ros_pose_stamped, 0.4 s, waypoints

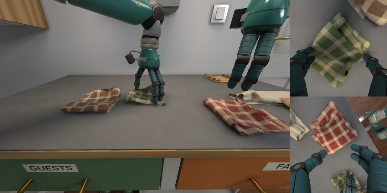R 428 -218 282, 1 0 -100, -81 58 -1, 56, tips 0 -37 145, 12 36 147, -12 36 147. L 551 -3 196, -5 7 -100, 82 57 0, 117, tips 0 68 145, 12 -66 146, -12 -65 147. Base. Head 0 25. Camera 191 0 345, 91 0 -42, 0 -100 0
right_pose: {position: {x: 0.4283, y: -0.2181, z: 0.2824}, orientation: {x: -0.458, y: 0.889, z: -0.002, w: 0.004}}
right_gripper: {position: 0.0561}
right_thumb: {thumb_x: 0.0000, thumb_y: -0.0370, thumb_z: 0.1453}
right_index: {index_x: 0.0115, index_y: 0.0361, index_z: 0.1467}
right_middle: {middle_x: -0.0115, middle_y: 0.0363, middle_z: 0.1467}
left_pose: {position: {x: 0.5507, y: -0.0035, z: 0.1961}, orientation: {x: -0.462, y: -0.886, z: -0.018, w: 0.037}}
left_gripper: {position: 0.1169}
left_thumb: {thumb_x: 0.0000, thumb_y: 0.0683, thumb_z: 0.1452}
left_index: {index_x: 0.0115, index_y: -0.0663, index_z: 0.1464}
left_middle: {middle_x: -0.0115, middle_y: -0.0650, middle_z: 0.1468}
base: {forward: 0.0000, left: 0.0000, turn_left: 0.000}
head: {pan: 0.000, tilt: 0.436}

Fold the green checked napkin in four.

right_pose: {position: {x: 0.4285, y: -0.2180, z: 0.2822}, orientation: {x: -0.458, y: 0.889, z: -0.002, w: 0.004}}
right_gripper: {position: 0.0560}
right_index: {index_x: 0.0115, index_y: 0.0356, index_z: 0.1467}
right_middle: {middle_x: -0.0115, middle_y: 0.0358, middle_z: 0.1466}
left_pose: {position: {x: 0.5574, y: -0.0033, z: 0.1951}, orientation: {x: -0.484, y: -0.874, z: -0.018, w: 0.038}}
left_gripper: {position: 0.1261}
left_thumb: {thumb_x: 0.0000, thumb_y: 0.0726, thumb_z: 0.1449}
left_index: {index_x: 0.0115, index_y: -0.0763, index_z: 0.1452}
left_middle: {middle_x: -0.0115, middle_y: -0.0778, middle_z: 0.1450}
base: {forward: 0.0000, left: 0.0001, turn_left: 0.000}
